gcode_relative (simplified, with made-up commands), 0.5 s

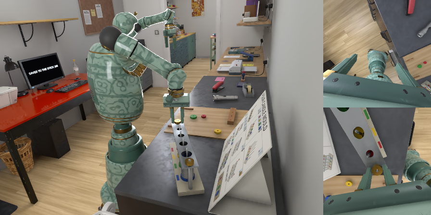R 124 -566 137, -1 0 -100, -82 58 1, 31. L 474 110 368, 0 0 -100, 0 -100 0, 110. Base. Camera -295 -1334 569, 38 84 -38, 89 -44 -8

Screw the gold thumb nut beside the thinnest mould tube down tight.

T1 G91 G1 X0.7 Y-0.1 Z0.0 A-0.2 B-0.1 C-7.6 S38.2
